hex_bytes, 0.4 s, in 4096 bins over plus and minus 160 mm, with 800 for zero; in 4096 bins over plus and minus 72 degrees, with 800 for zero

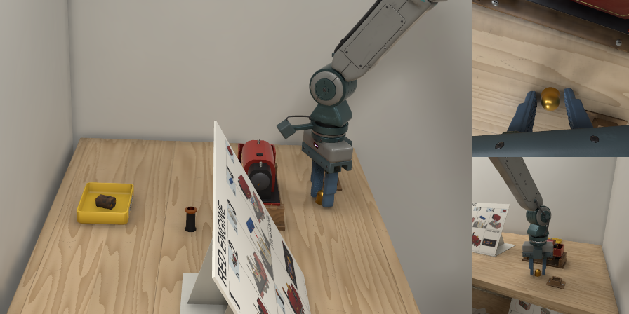R 197 665 1344, 0 100 0, -39 1 92, 36. Camera 1499, 2 40 91, 100 -5 0

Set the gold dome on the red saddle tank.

7FD7FC803800800800E2B
